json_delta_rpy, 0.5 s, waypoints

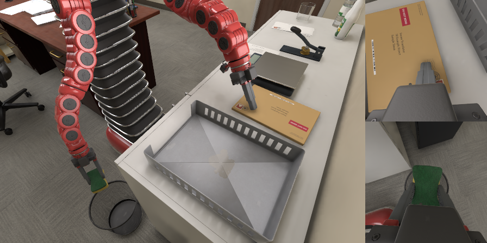R 313 -499 580, 38 -18 -91, -41 -91 0, 45. L 738 -22 877, 57 -13 -81, -22 -97 0, 0. Camera 831 -538 1335, -41 52 -75, 80 60 -2

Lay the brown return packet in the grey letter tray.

{"right": {"position": {"x": 0.8, "y": 0.4, "z": -0.3}, "grip": 1.00}, "left": {"position": {"x": -28.6, "y": -8.1, "z": -3.3}, "rotation": {"roll": 0.2, "pitch": 0.9, "yaw": -0.5}}}
